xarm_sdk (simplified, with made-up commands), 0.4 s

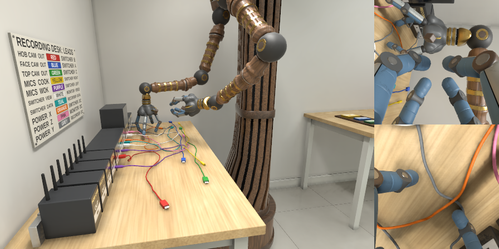R 593 39 26, 0 0 -100, 100 3 0, 79, tips 0 -48 179, 146 0 157, 0 50 181, -146 0 158. L 391 165 207, 85 -50 -15, 45 56 69, 31, tips 0 25 179, 26 0 179, 0 -26 179, -26 0 179. Base. Camera 222 1488 436, 7 -97 -25, -100 -6 -3
right.set_servo_cartesian([592.8, 39.0, 26.4, -179.8, 0.0, 92.0])
right.set_gripper_position(345)
right.move_thumb(0.0, -48.4, 178.6)
right.move_index(145.9, 0.2, 157.5)
right.move_middle(-0.2, 50.4, 180.6)
right.move_ring(-145.8, -0.3, 157.6)
left.set_servo_cartesian([390.6, 164.6, 206.8, 102.3, 44.9, 68.5])
left.set_gripper_position(136)
left.move_thumb(0.0, 25.4, 178.8)
left.move_index(25.5, -0.2, 179.1)
left.move_middle(-0.2, -25.6, 178.6)
left.move_ring(-25.7, 0.0, 179.2)
base.move(0.0, 0.0, 0.0)

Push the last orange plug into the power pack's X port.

right.set_servo_cartesian([579.4, 38.8, 29.9, -179.8, 0.0, 92.0])
right.set_gripper_position(356)
right.move_thumb(0.0, -49.1, 178.9)
right.move_index(145.8, 0.1, 157.5)
right.move_middle(-0.3, 50.9, 179.2)
right.move_ring(-145.4, -0.3, 157.8)
left.set_servo_cartesian([390.7, 164.7, 206.7, 102.4, 44.9, 68.6])
left.set_gripper_position(139)
left.move_index(25.4, -0.1, 179.1)
left.move_middle(-0.1, -25.7, 178.6)
left.move_ring(-25.5, 0.0, 179.1)
base.move(0.1, 0.0, 0.0)
